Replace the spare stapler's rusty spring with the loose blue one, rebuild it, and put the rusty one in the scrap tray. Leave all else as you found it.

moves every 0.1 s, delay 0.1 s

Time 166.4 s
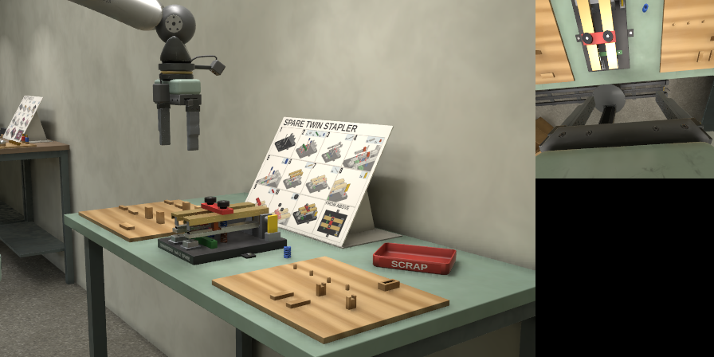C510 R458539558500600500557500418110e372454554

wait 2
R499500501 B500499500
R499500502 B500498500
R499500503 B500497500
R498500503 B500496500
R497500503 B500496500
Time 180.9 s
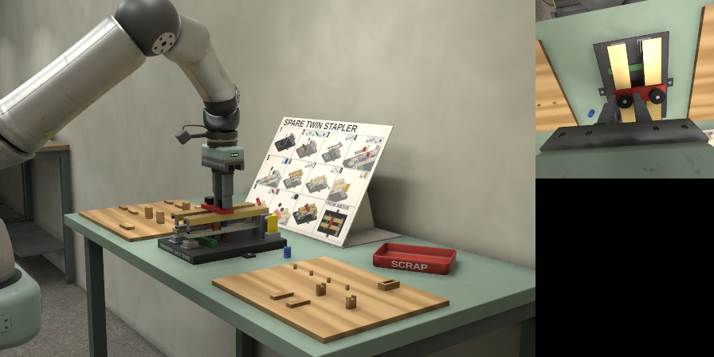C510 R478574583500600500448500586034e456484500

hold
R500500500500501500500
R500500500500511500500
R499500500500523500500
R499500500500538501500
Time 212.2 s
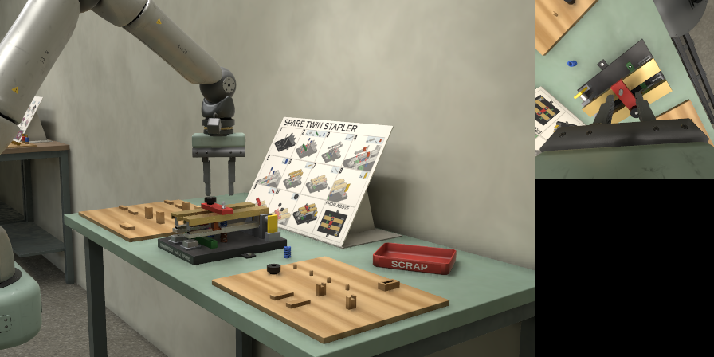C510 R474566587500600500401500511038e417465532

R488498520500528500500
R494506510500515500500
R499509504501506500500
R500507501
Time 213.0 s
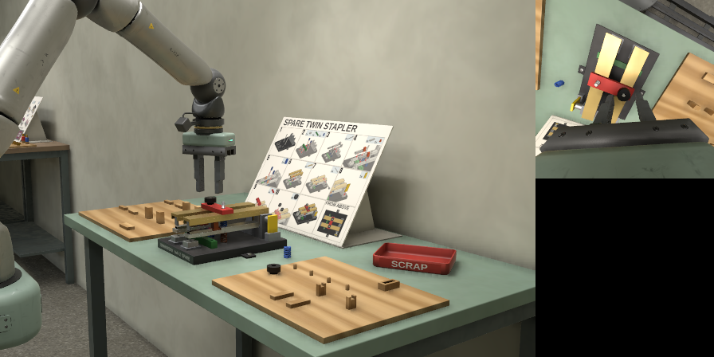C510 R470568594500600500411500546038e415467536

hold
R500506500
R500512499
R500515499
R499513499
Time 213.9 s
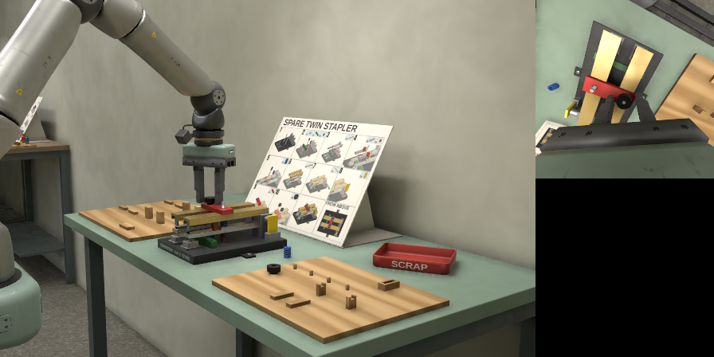C510 R470574594500600500411500546038e416469538

R500500500
hold
hold
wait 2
R499500501500487500500
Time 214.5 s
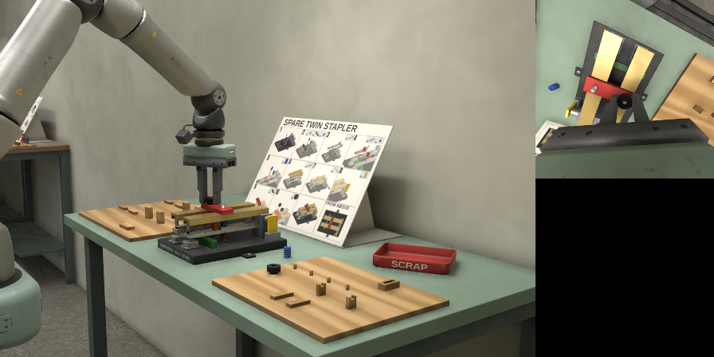C510 R470574594500600500411500546024e416469538

R499500501500473500500
R499500501500458500500
R499500501500446500500
R499500501500441500500e514500488
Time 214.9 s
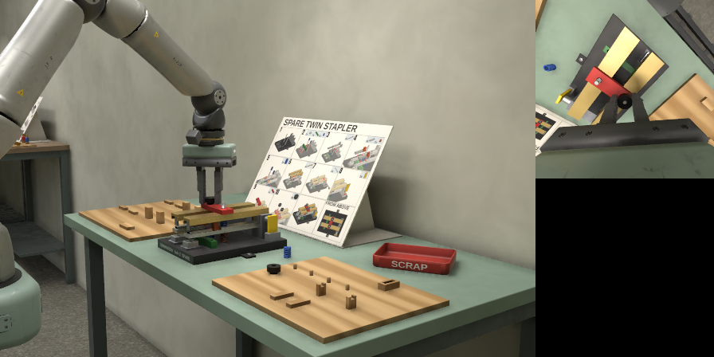C510 R470574594500600500401500510024e418469536

R498500501500440500500
R498500501500440501500
R498500500500440501500
R498500500500441501500
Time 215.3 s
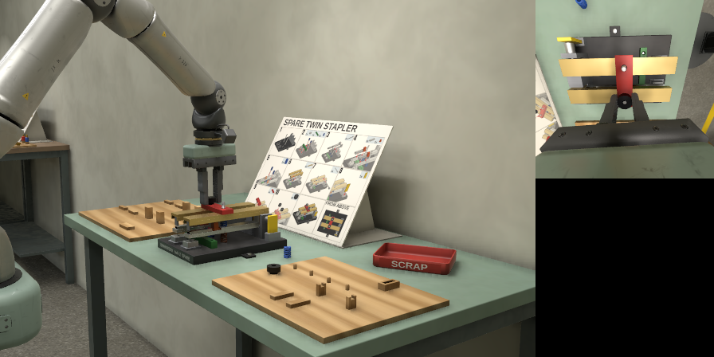C510 R470574594501600500429500429024e424469532

R497500500500441501500
R497500500500440501500
R497500500500440501500e515504488
R497500499499440501500
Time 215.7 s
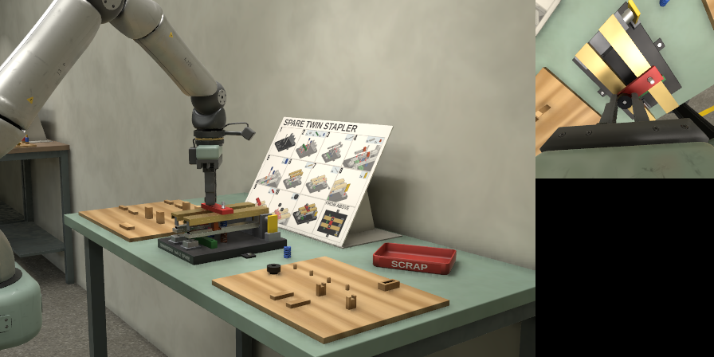C510 R470574594501600500511500401024e429470527

R497500499499440501500
R497500499499440500500
R497500499499440500500e516506488
R498500498499440501500
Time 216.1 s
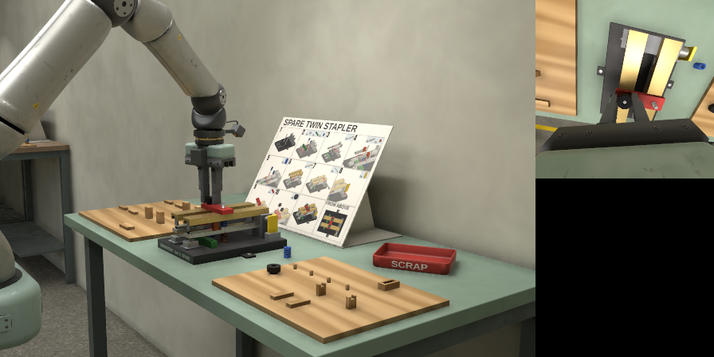C510 R470574595501600500585500447024e435472523

R498500498499440501500
R498500498499441500500
R498500498499441500500
R499500498499440500500e518512488
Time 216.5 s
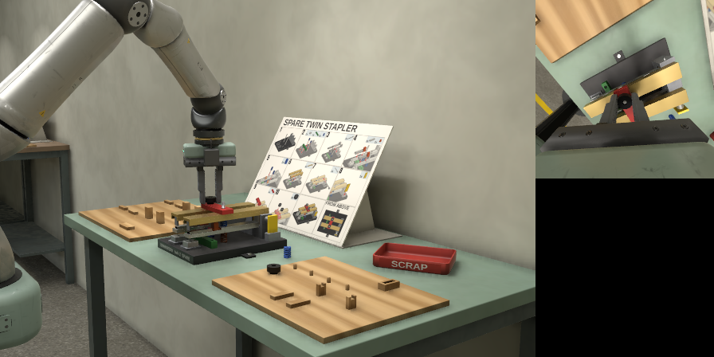C510 R470574595501600500595499533024e442475518

R499500498499440500500
R499500499499440501500
R499500499499440501500
R499500499500441500500
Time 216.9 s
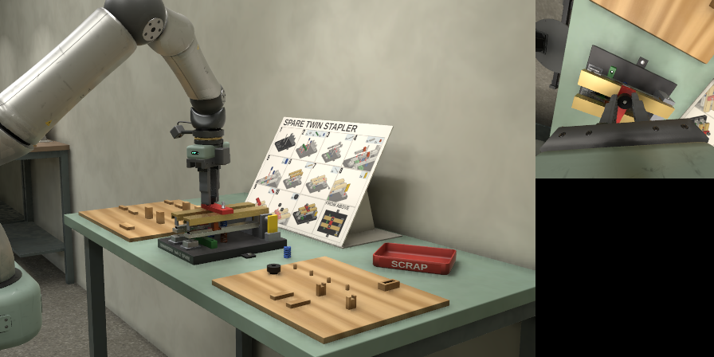C510 R470574594500600500533500594024e449480513

R499500499500443500500e517517490
R500500499500453500500
R499500500500466501500
R499500500500482500500
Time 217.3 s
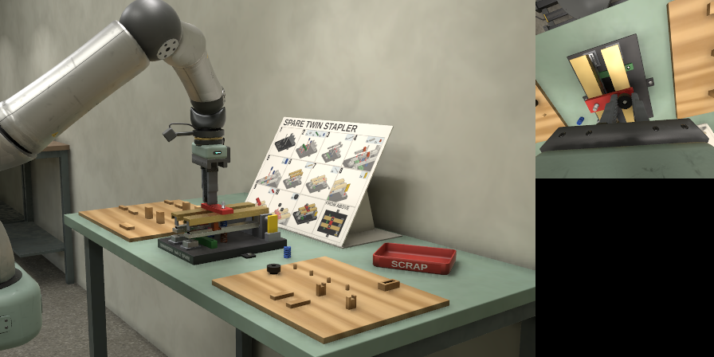C510 R470574594501600500453500588024e455486509

hold
hold
R499500500500500500510
hold
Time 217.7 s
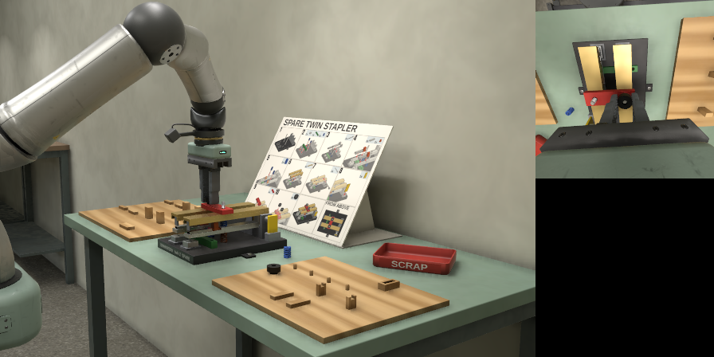C510 R470574594500600500440500580024e457488509

R500500500
hold
R500500500499503500500
R500500500500513500500
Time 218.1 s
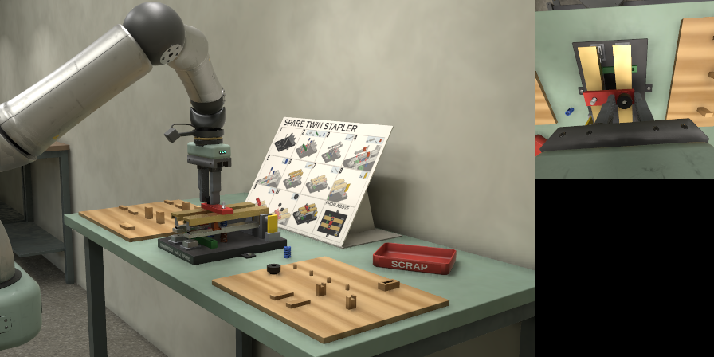C510 R470574594500600500441500581034e456487509

R500500500500526500500
R500500500500541500500
R500500501500553500500
R500499500500558500500e487487508
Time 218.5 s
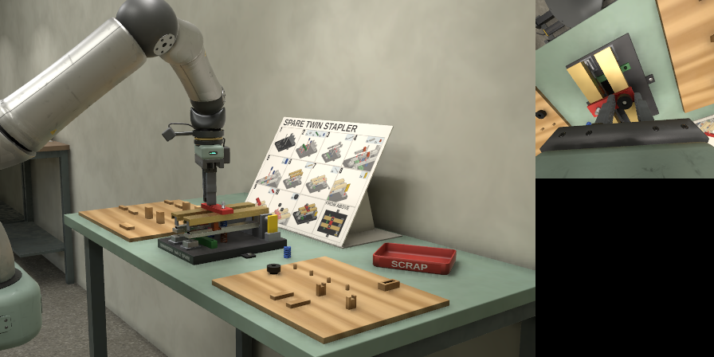C510 R470574594500600500484500599034e453484511

R500499500500558500500
R500500500500559500500
R500500500500559500500
R500500500500559500500
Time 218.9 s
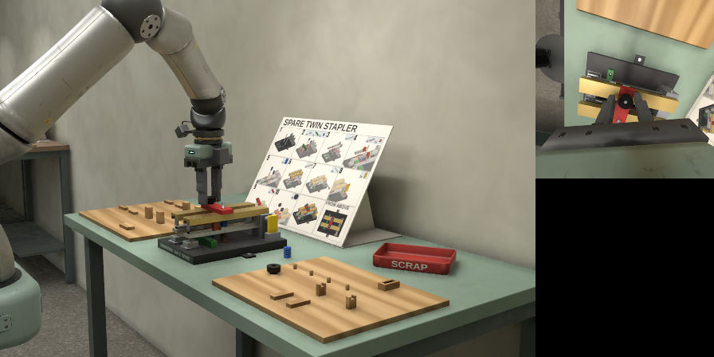C510 R470574594500600500567500574034e447478515

R501500499500558500500
R500500500500559500500e486492509
R500500500500559500500
R500500500500559500500
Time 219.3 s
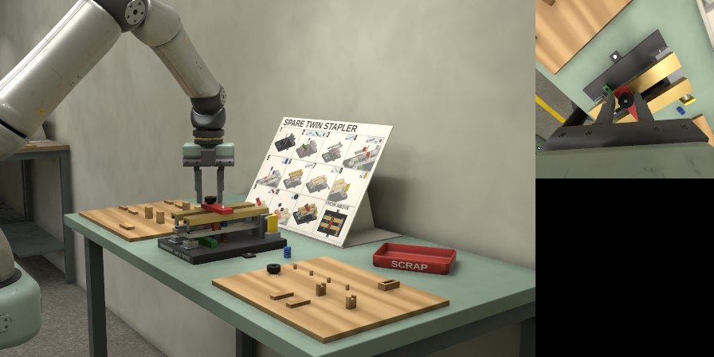C510 R470574594500600500600500494034e440474519

R499499500500558500500
R500500500500558500500
R500500500500559500500
R500500500500559500500e489497509
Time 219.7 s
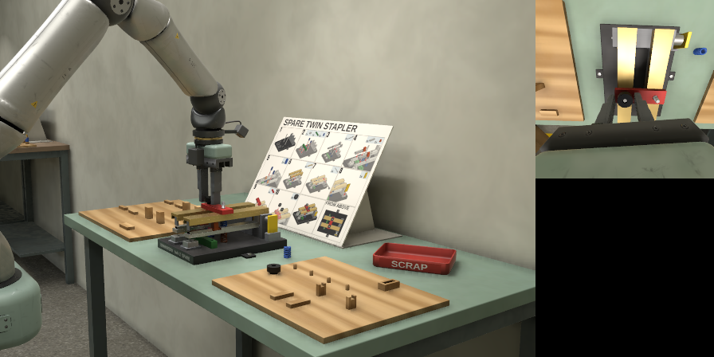C510 R470574594500600500548500412034e431470525

R500500500500559500500
R501500500500559500500
R500500500500559500500
R500500500500558500500
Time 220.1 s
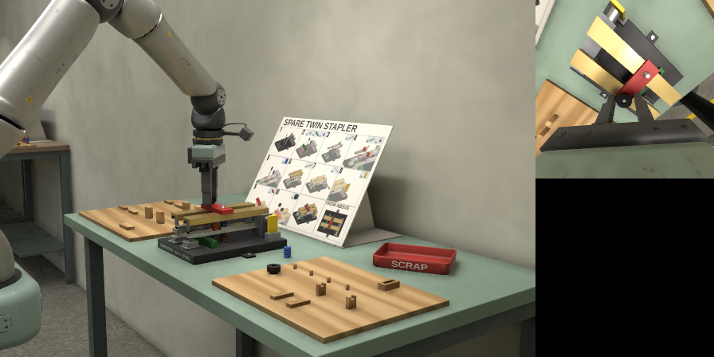C510 R470574594500600500472500404034e427469528

R500500500500558500500
R500499500500559500500
R500499500500559500500e490499508
R500500500500559500500
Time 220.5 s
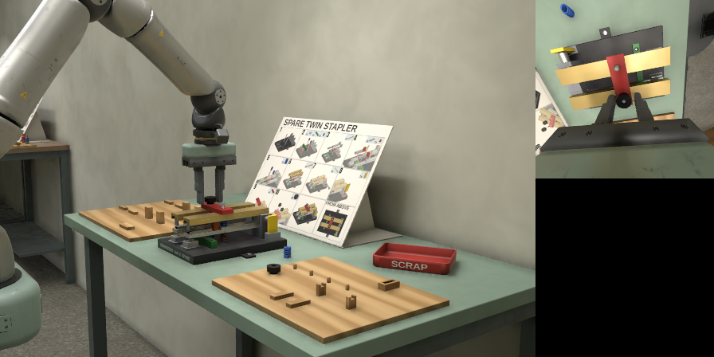C510 R470574594500600500408500462034e422469533

R500501500500557500500
R499500500500546500500
R500500500500533500466
R500500500500518500500
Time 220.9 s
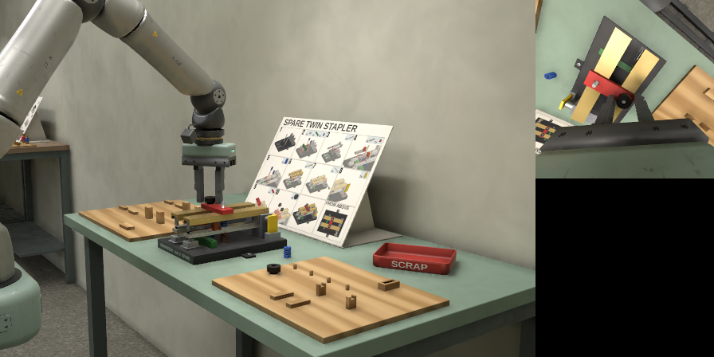C510 R470574594500600500409500541031e417469537

hold
hold
R499500500500497500500
R499500501500487500500
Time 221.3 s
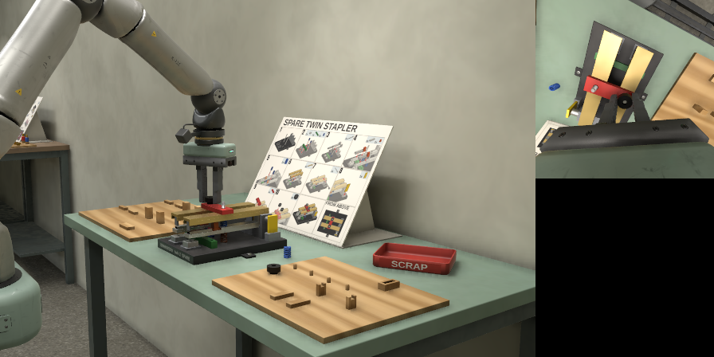C510 R470574594500600500411500545025e416469537

R499500501500474500500
R499500501500458500500
R499500501500446500500
R499500501500441500500e513500488
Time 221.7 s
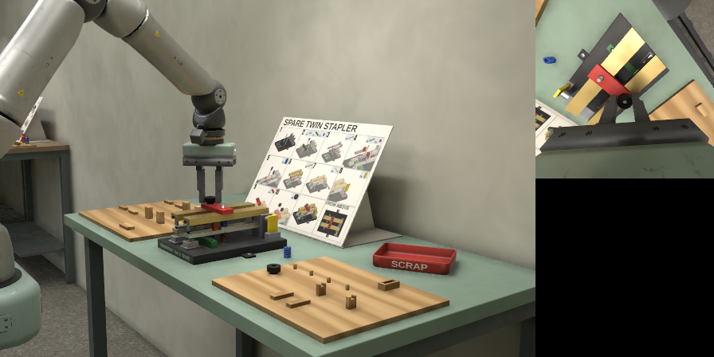C510 R470574594500600500401500490025e419469535

R498500501500439500500
R498500501500439500500
R498500501500439500500
R497500500500439500500
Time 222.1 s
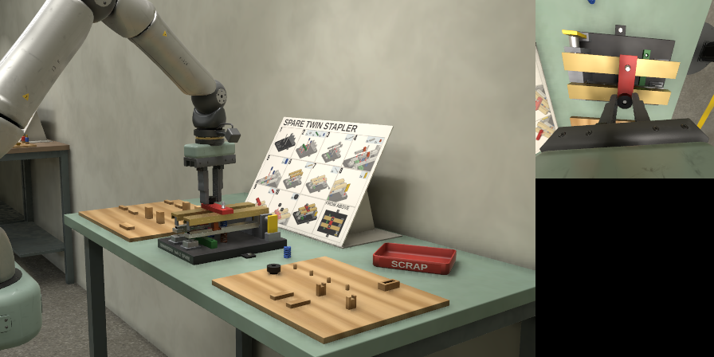C510 R470574594500600500437500422025e424469532

R497500500500440500500
R497500500500440501500e516503487
R497500500500439501500
R497500499499439501500
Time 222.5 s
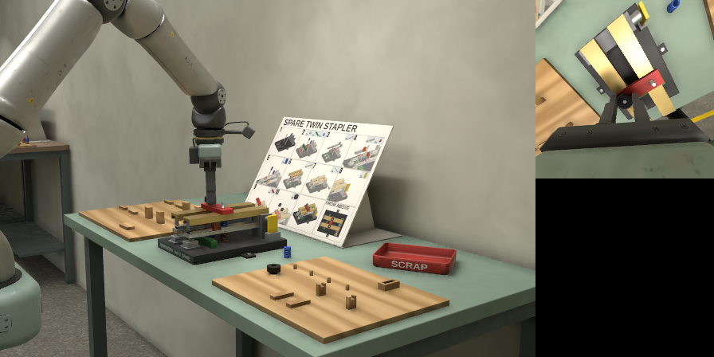C510 R470573594501600500521500402025e429470527

R497500499499440501500
R497500499499440501500
R497500499499439501500
R498500498499439501500e517508488
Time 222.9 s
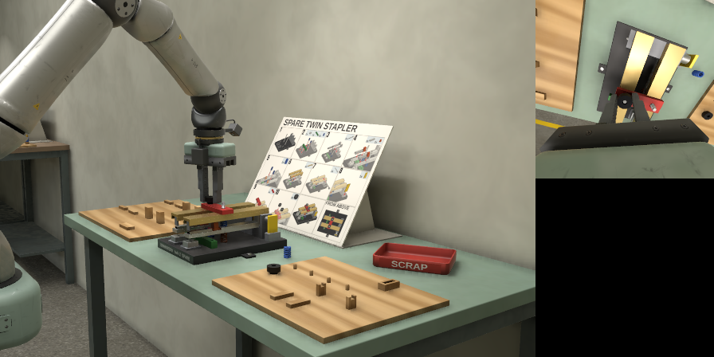C510 R470573595501600500590500456025e435472523

R498500498499440500500
R498500498499440500500
R498500498499440500500e518511488
R499500498499440500500
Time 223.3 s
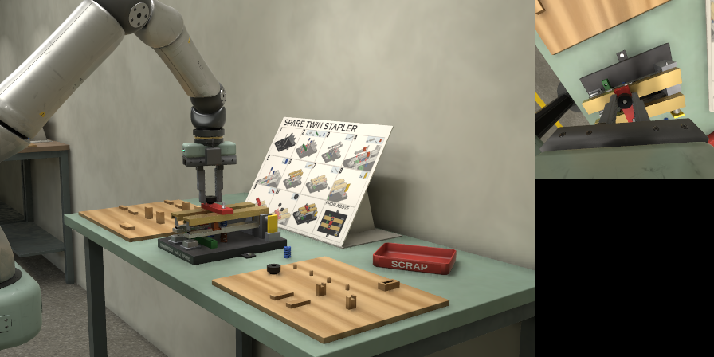C510 R470573595501600500585499552025e444476517

R499500498500439501500
R499500499500439501500
R499500499499440500500
R499500499499440500500
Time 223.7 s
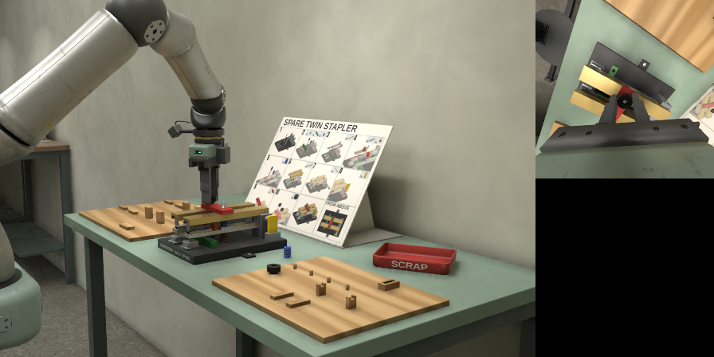C510 R470573594500600500523500597025e449480513

R499500499500442501500e518517490
R500500499500452501500
R500500500500465500500
R499500500500481500500
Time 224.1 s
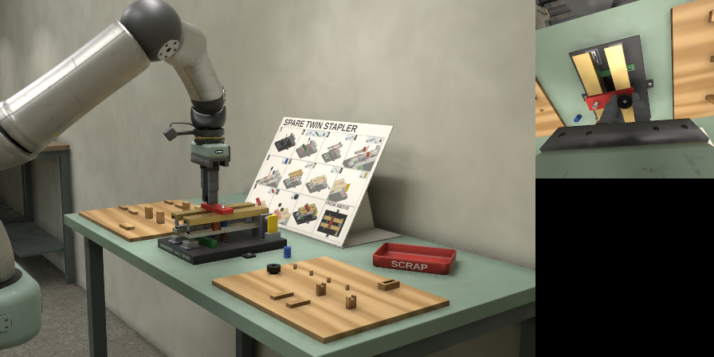C510 R470573594500600500449500586025e455486509

hold
hold
R499500500500500500510
R499500500500500500509
